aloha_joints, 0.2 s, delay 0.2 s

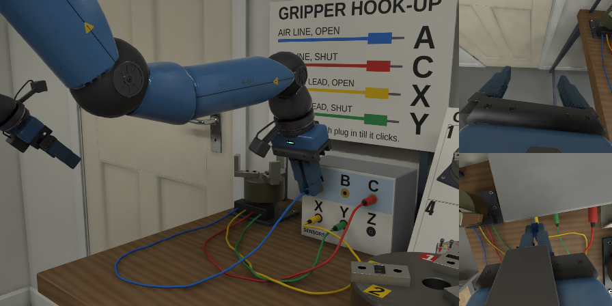R joints 9 31 64 2 -73 -5, 696 -307 965, 38 -3 -92, -8 -100 0, 13. L joints 3 -13 115 8 -55 163, 516 212 987, 73 -8 -68, -18 -98 -8, 94. Torso joints 806. Base. Camera -96 -754 1209, 76 62 -20, 63 -78 -1
[0.052, -0.222, 2.003, 0.147, -0.966, 2.837, 1.00, 0.159, 0.541, 1.123, 0.035, -1.272, -0.087, 0.13, 0.806, 0.000, 0.000, 0.000]

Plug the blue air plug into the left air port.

[0.049, -0.213, 1.992, 0.144, -0.967, 2.840, 1.00, 0.158, 0.594, 1.027, 0.033, -1.225, -0.085, 0.00, 0.806, 0.000, 0.000, 0.000]
